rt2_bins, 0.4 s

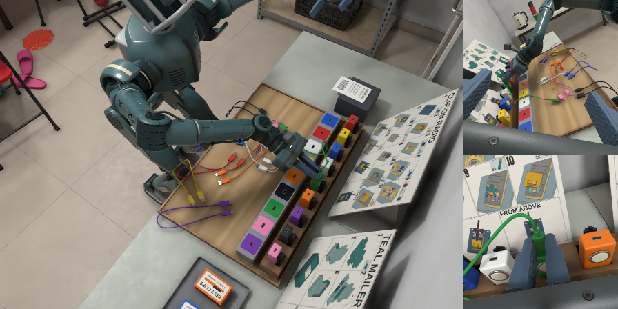R 680 -154 115, 93 -1 -38, -1 -100 -1, 12. L 477 287 304, -8 -98 -19, -77 18 -61, 110. Base. Camera 774 -768 1081, -29 47 -84, 85 52 0

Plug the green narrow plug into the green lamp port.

0 128 128 128 128 128 128 198 128 128 128 128 128 128 0 128 128 128
